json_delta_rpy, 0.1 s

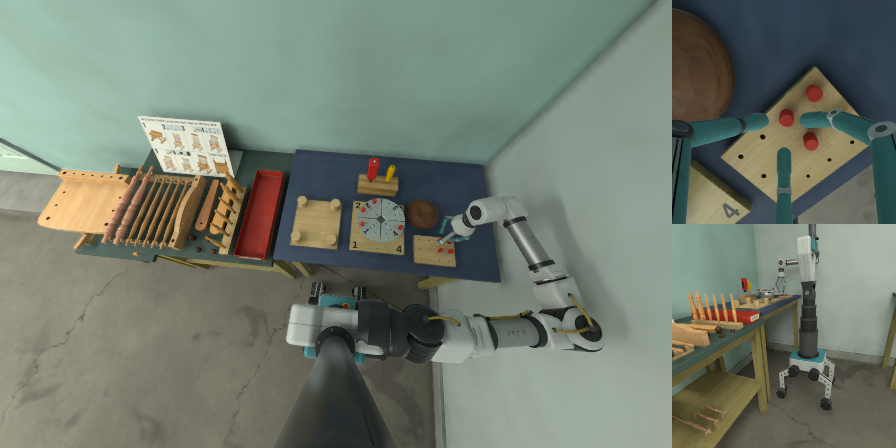R 410 -436 911, 1 2 -100, -96 -27 -1, 37, tips 0 -25 199, 22 13 200, -21 13 199. Base. Camera 64 -5 1851, 36 4 -93, 11 -99 -1

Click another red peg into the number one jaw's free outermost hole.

{"arm": {"position": {"x": -0.1, "y": 0.5, "z": -0.6}}}
